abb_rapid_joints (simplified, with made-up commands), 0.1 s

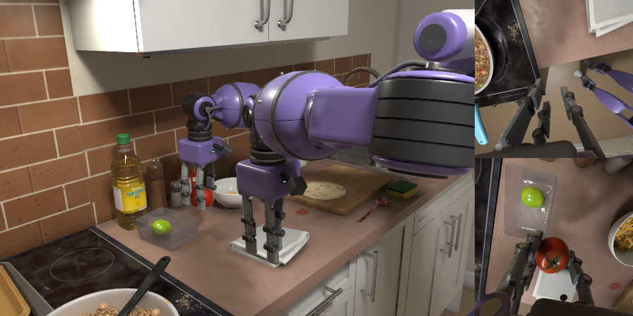R joints 87 62 -53 78 -99 96 -109, 667 -266 119, 3 -3 -100, -61 -79 1, 55. L joints 117 65 -87 113 -78 80 -153, 509 84 166, 0 0 -100, -71 -71 0, 30. Torso joints 476. Camera 551 791 562, 2 -95 -30, -100 -1 -4
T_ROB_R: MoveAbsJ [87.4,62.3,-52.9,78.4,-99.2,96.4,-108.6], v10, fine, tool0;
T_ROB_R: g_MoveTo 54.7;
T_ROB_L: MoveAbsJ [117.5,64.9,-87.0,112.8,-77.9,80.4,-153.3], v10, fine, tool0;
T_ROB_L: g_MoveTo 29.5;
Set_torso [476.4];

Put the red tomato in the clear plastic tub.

T_ROB_R: MoveAbsJ [92.2,54.6,-55.1,64.9,-102.2,95.3,-113.7], v600, fine, tool0;
T_ROB_R: g_MoveTo 52.6;
T_ROB_L: MoveAbsJ [117.4,65.0,-87.0,112.8,-77.8,80.4,-153.4], v10, fine, tool0;
